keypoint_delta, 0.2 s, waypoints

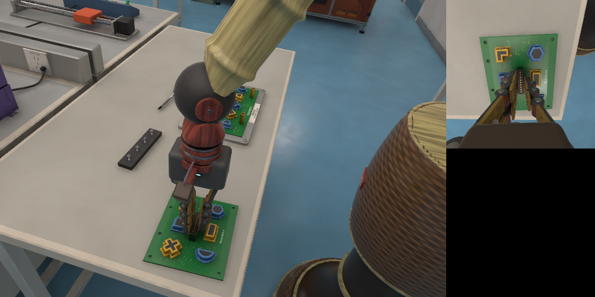R 2 493 360, 1 100 0, 98 -1 -20, 13. Camera 531, 7 65 76, 99 -11 0

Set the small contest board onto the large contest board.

R501488503511500497487500502
